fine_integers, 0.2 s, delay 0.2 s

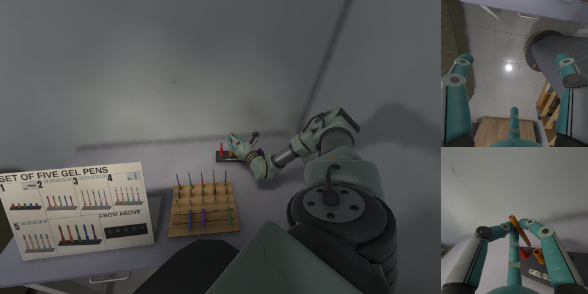R 506 -554 139, 97 -26 -3, -15 -47 -87, 6, tips 0 -8 147, 15 9 150, -7 4 147. L 359 268 369, 0 1 -100, 0 -100 -1, 142, tips 0 82 147, 71 -41 147, -71 -41 147. Base. Head -45 42. Camera 84 -60 667, 52 -52 -67, -71 -71 0
50558,-55445,13913,-15284,11832,-17353,642,0,-840,14655,1451,904,15019,-721,376,14749,35948,26765,36940,-31362,66,-32,14210,0,8199,14658,7106,-4103,14655,-7107,-4102,14655,0,0,0,-7828,7342

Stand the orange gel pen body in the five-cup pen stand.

50619,-56002,11907,-15124,11557,-17506,0,0,-624,14615,140,123,14385,-521,676,14449,35897,26803,36961,-31363,68,-21,14210,0,8202,14656,7110,-4105,14652,-7109,-4104,14653,1,-1,2,-7826,7342
